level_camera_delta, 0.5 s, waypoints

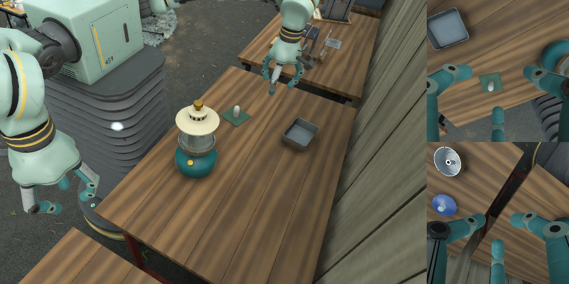R -227 439 260, 0 100 1, 44 -1 90, 38, tips 0 -27 147, 23 13 147, -23 13 147. L 233 488 713, 0 100 1, -44 1 -90, 73, tips 0 44 146, 39 -22 146, -39 -22 147. Base. Camera 790, 5 73 68, 100 -7 0

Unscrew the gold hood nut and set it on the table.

R501497505500500500501t500500500i500500500m500500500 L501500504500500500501t500500500i501499500m500499500 B512481487
